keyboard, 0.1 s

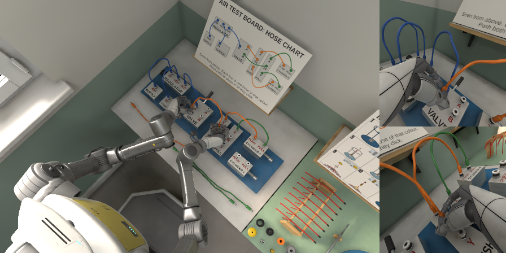R 49 1247 408, 14 51 85, 98 6 -19, 0, tips 19 44 122, 21 67 123, 7 48 68, -11 47 60. L -76 1188 479, 68 73 11, 23 -7 -97, 0, tips 18 -43 123, 18 -66 124, 7 -48 68, -11 -46 60. Base. Camera 2036, -7 95 31, 100 7 0

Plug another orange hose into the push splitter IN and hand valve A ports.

-
